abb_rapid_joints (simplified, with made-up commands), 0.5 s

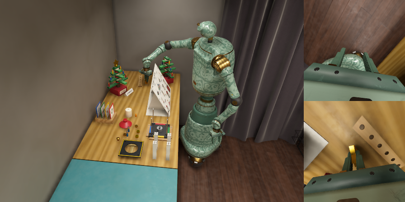R joints 79 48 -99 72 -116 77 -38, 528 -363 831, 1 1 -100, 67 -74 0, 11. L joints -21 27 -38 65 6 -44 -27, 25 339 496, -5 19 -98, 100 2 -5, 54. Torso joints 353. Base. Camera 946 1627 1954, -19 -80 -56, -97 23 0
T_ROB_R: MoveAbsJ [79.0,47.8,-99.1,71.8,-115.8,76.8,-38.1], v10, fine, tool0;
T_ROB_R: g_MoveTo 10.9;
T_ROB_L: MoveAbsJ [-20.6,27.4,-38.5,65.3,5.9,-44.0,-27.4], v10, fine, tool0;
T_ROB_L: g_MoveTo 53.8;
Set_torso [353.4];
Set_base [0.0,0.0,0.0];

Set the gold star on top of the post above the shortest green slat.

T_ROB_R: MoveAbsJ [91.6,52.2,-99.2,80.1,-117.1,91.0,-36.0], v300, fine, tool0;
T_ROB_R: g_MoveTo 0.5;
Set_base [0.0,0.1,0.0];
